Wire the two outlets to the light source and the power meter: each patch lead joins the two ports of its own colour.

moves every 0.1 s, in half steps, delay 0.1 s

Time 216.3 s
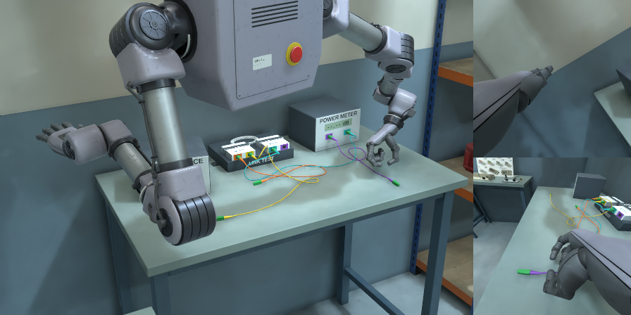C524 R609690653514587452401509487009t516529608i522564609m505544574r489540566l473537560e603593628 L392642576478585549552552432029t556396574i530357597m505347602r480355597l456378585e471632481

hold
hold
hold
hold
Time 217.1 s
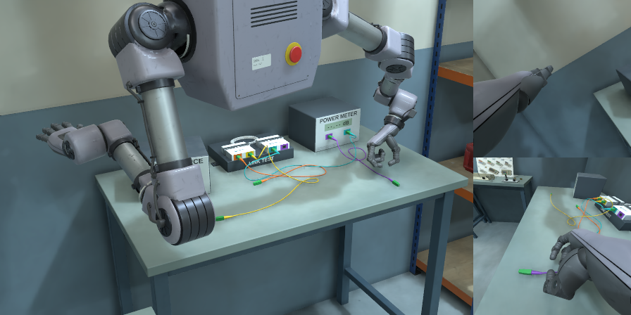C524 R609690652515587452401509487009t516529608i522564609m505544574r489540566l473537560e603593628 L392642576478585549552552432029t556396574i530357597m505347602r480355597l456378585e471632481

R523528451
R516530465500502500500
R507528484
R500522498
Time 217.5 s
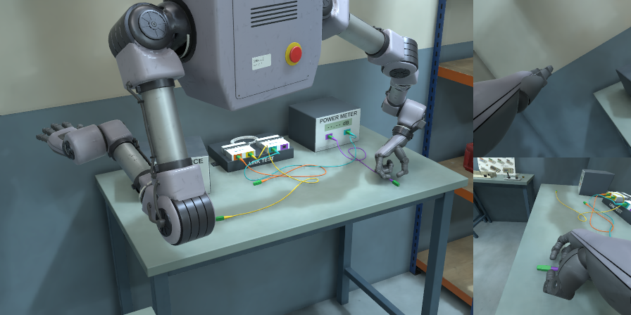C524 R614696642514587452401509488009t516529608i522564609m505544574r489540566l473537560e604596623 L392642576478585549552552432029t556396574i530357597m505347602r480355597l456378585e471632481

R500516500
hold
hold
Ri500500501
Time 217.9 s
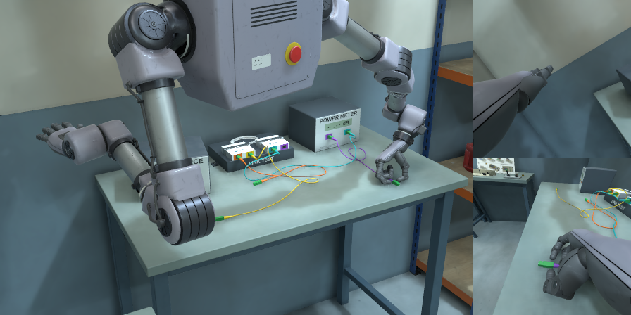C524 R614700642514587452401509488009t516529608i522564609m505544574r489540566l473537560e601601624 L392642576478585549552552432029t556396574i530357597m505347602r480355597l456378585e471632481

Rt499500501
Rt499501501i500499501
Rt499504500i499496500
Ri500495500
Ri500495500
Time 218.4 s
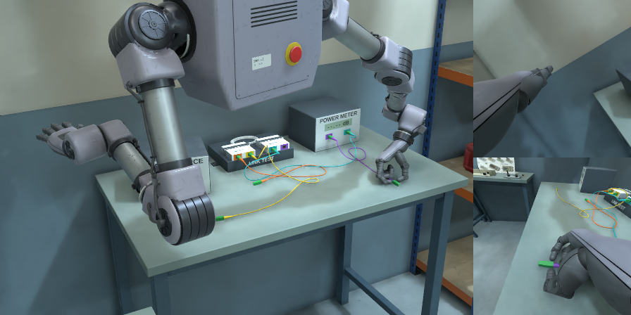C524 R614699642514587452401509488005t516532608i522561610m505544574r489540566l473537560e601601623 L392642576478585549552552432029t556396574i530357597m505347602r480355597l456378585e471632481

Rt500502501i500495500
Rt500502501i500495500
Rt500502501i500495500
Rt500500501i500497500
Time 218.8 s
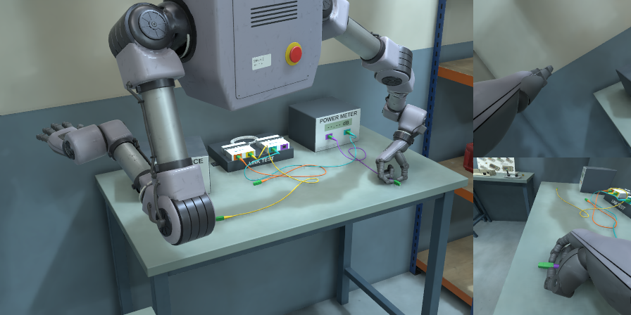C524 R614699642514587452401510488001t516534608i522555610m505544574r489540566l473537560e601601623 L392642576478585549552552432029t556396574i530357597m505347602r480355597l456378585e471632481

Rt500503499i500496498m500500499r500500499l500500499
Rt500507497i499493495m500500497r500500497l500500497
Rt500511496i499490494
R498494500t501510496m500500497r500500497l500500497
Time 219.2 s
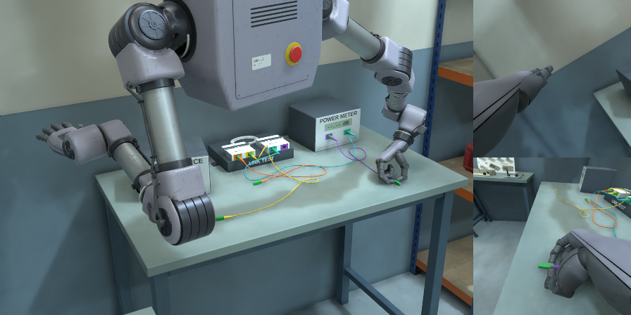C524 R614699642514587452401510488000t516535608i521554609m505544572r489540564l473537558e601601623 L392642576478585549552552432029t556396574i530357597m505347602r480355597l456378585e471632481

R498484500m500500497r500500497l500500498
R500468500t501508497i499492495m500500497r500500497l500500498
R500456500t501505498i500495497m500500497r500500497l500500498
R500450500t501504498i500496497m500500497r500501497l500500498
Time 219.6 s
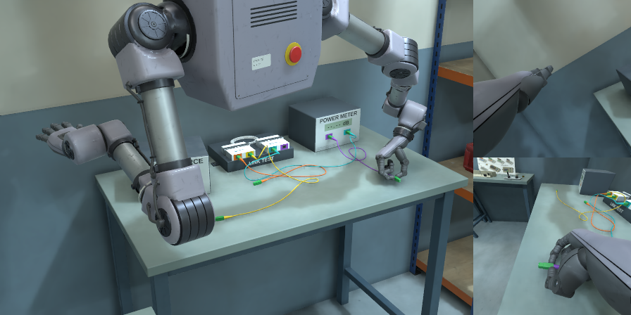C524 R614695642514587452401510488000t515535608i521554610m505544569r489540561l473537555e605596623 L392642576478585549552552432029t556396574i530357597m505347602r480355597l456378585e471632481

R500454500m500500497l500501498
R500474500m500500497r500501498l500501498
Rm500500497r500501498
Rt501504499m500501498r500501499l500501499
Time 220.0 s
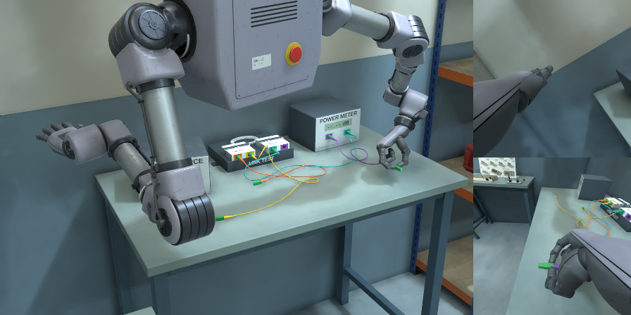C524 R614687642514587452401510488000t515535608i521554609m505544565r488541557l473538553e610583626 L392642576478585549552552432029t556396574i530357597m505347602r480355597l456378585e471632481

Rr500501499
Rl500501499
R488496505496508496500
R467490514489520489500
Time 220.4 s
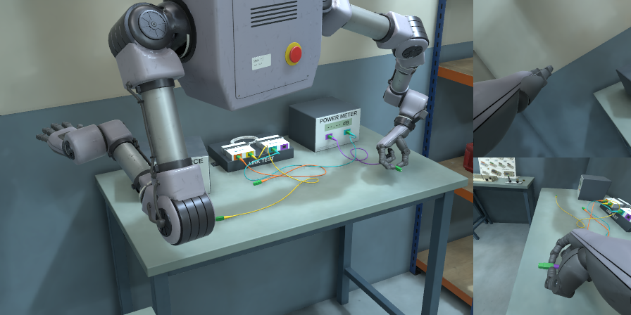C524 R614687642514586452401510489000t515535608i521554609m505545563r488542556l472539551e609583626 L392642576478585549552552432029t556396574i530357597m505347602r480355597l456378585e471632481

R453486521483532483500
R444484527479544479500
R444484525475552476500t501505498i500495497l500501500
R446486523473554476500t501506497i500494496
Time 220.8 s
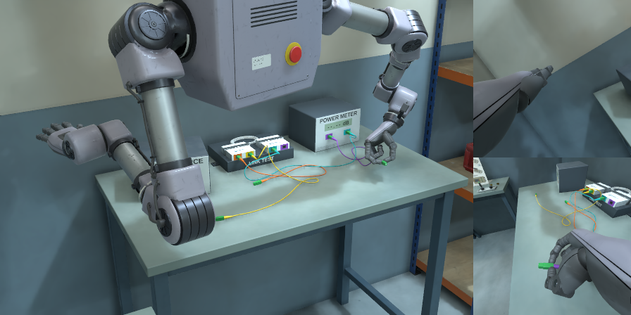C524 R603684646510577437404524514000t515535608i521554609m505545563r488542556l472539551e609579629 L392642576478585549552552432029t556396574i530357597m505347602r480355597l456378585e471632481

R453488521471554478500t501507497i499493496
R453490521471554478500t501508496i499492495m500500499
R455492519471554480500t501509496i499491495
R457492517471556480500t501510496
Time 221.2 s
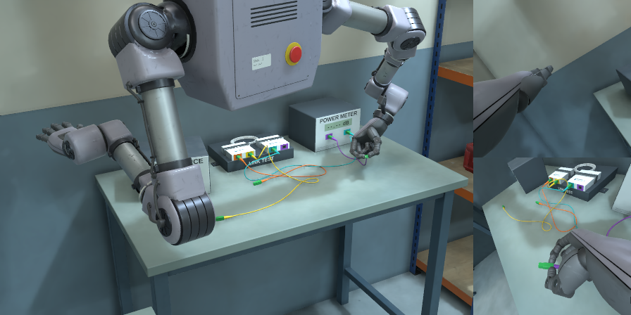C524 R592681650493561421421545542000t515535608i521554609m505545563r488542556l472540551e608578631 L392642576478585549552552432029t556396574i530357597m505347602r480355597l456378585e471632481

R461494516471556480500i499490495
R459494515469556482500i499490494
R459494515471554484500
R459496515469554484500
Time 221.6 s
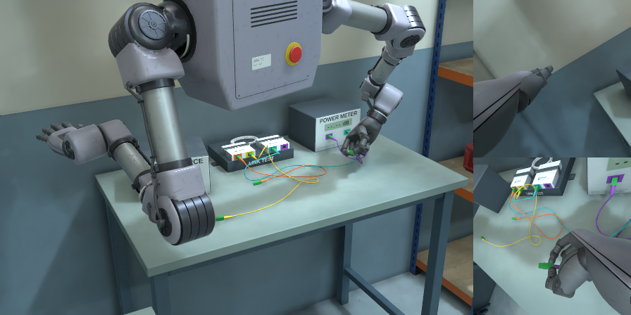C524 R581679654466545418451566557000t515535608i521554610m505545562r488542556l472540551e608577632 L392642576478585549552552432029t556396574i530357597m505347602r480355597l456378585e471632481

R461498516469554486500
R459498515467556488500
R459500514467554488500
R459502515467554488500
